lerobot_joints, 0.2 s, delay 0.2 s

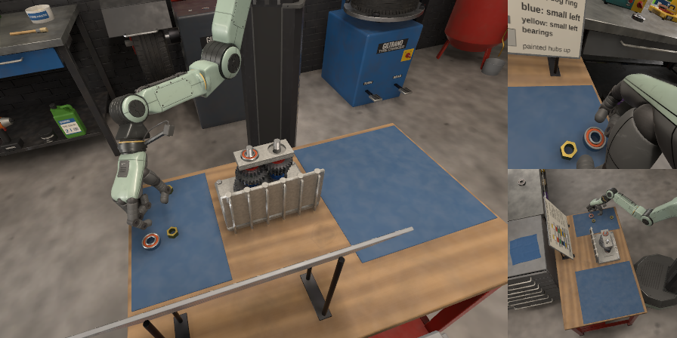R joints 22 25 74 24 -67 -12, 718 -132 84, 2 28 -96, 99 -11 -2, 34, tips 20 20 134, 21 93 135, 8 53 90, -13 48 79. Torso joints 707. Base. Camera 1082 241 666, -68 -20 -70, -23 97 -6
{"j1.pos": 21.6, "j2.pos": 24.9, "j3.pos": 74.0, "j4.pos": 23.8, "j5.pos": -67.3, "j6.pos": -12.3, "grip.pos": 30, "thumb_x.pos": 20.5, "thumb_y.pos": 19.7, "thumb_z.pos": 134.0, "index_x.pos": 20.7, "index_y.pos": 92.9, "index_z.pos": 135.1, "middle_x.pos": 7.8, "middle_y.pos": 52.7, "middle_z.pos": 89.6, "ring_x.pos": -13.2, "ring_y.pos": 48.2, "ring_z.pos": 79.4, "t1.pos": 706.7, "forward.pos": 0.0, "left.pos": 0.0, "turn_left.pos": 0.0}

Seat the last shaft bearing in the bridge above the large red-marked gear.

{"j1.pos": 23.5, "j2.pos": 34.7, "j3.pos": 52.3, "j4.pos": 29.3, "j5.pos": -59.0, "j6.pos": -24.4, "grip.pos": 29, "thumb_x.pos": 19.8, "thumb_y.pos": 20.1, "thumb_z.pos": 134.1, "index_x.pos": 20.8, "index_y.pos": 93.5, "index_z.pos": 135.8, "middle_x.pos": 7.8, "middle_y.pos": 52.7, "middle_z.pos": 89.7, "ring_x.pos": -13.2, "ring_y.pos": 48.2, "ring_z.pos": 79.5, "t1.pos": 706.7, "forward.pos": 0.0, "left.pos": 0.0, "turn_left.pos": 0.0}
